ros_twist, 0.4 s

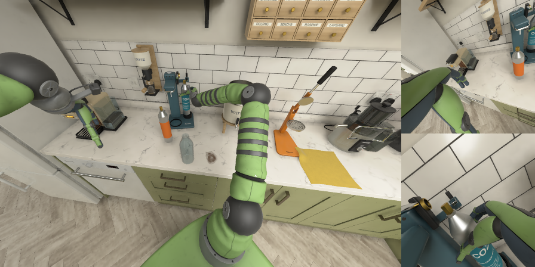R 848 -502 1158, 88 25 -39, 30 -95 7, 63, tips 15 5 147, 22 81 144, 5 84 144. L 520 37 1318, 0 0 -100, -100 0 0, 118, tips 15 27 141, 23 -110 144, 6 -110 144. Camera 40 -51 1639, 57 -43 -70, -60 -80 0

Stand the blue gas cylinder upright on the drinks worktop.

right_twist: {linear: {x: -0.138, y: 0.073, z: 0.003}, angular: {x: 0.11, y: 0.08, z: -0.09}}
right_gripper: {position: 0.048}
right_thumb: {thumb_x: 0.000, thumb_y: 0.000, thumb_z: 0.000}
right_index: {index_x: 0.000, index_y: 0.000, index_z: 0.000}
right_middle: {middle_x: 0.000, middle_y: 0.000, middle_z: 0.000}
left_twist: {linear: {x: 0.000, y: 0.000, z: 0.000}, angular: {x: 0.00, y: 0.00, z: 0.00}}
left_gripper: {position: 0.118}
left_thumb: {thumb_x: 0.000, thumb_y: 0.000, thumb_z: 0.000}
left_index: {index_x: 0.000, index_y: 0.000, index_z: 0.000}
left_middle: {middle_x: 0.000, middle_y: 0.000, middle_z: 0.000}
